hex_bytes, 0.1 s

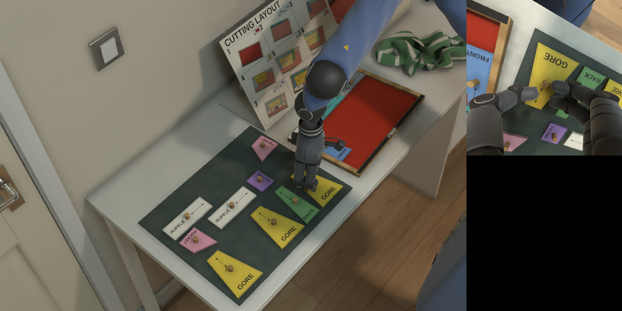R 90 1278 1004, 0 100 -4, -36 -3 -93, 18, tips 0 -21 159, 15 20 161, -15 19 160. Camera 1313, -7 76 65, 100 9 0

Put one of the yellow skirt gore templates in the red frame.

7F980183F800800801EEB80084C7F38007B67F48007BF7FB
